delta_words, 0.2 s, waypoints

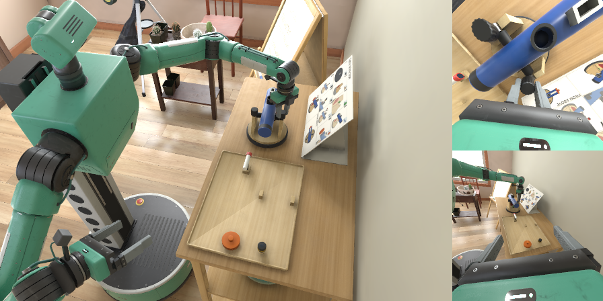R -247 694 356, 63 30 72, 77 -36 -53, 110. L 204 952 1035, 0 100 0, 84 0 53, 29. Base. Camera 1100, -3 75 66, 100 4 0

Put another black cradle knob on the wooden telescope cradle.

R right 0 L down 3 cw 16 close 29 B500500500
